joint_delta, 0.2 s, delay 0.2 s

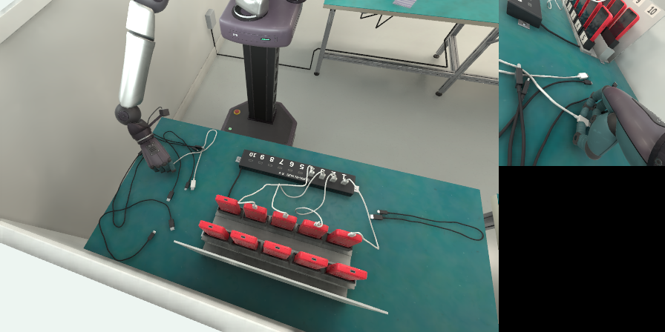R joints 33 77 14 59 40 46 -112, 662 -147 -2, 6 6 -100, 61 79 8, 1, tips 17 34 106, 19 58 108, 7 43 65, -10 41 58, -22 40 53. Torso joints 742. Base. Camera 935 289 754, -42 -18 -89, -29 96 -6

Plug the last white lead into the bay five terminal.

R498462492522506510511499t500502499i501496498m500500500r500501499l500500500 B500500500
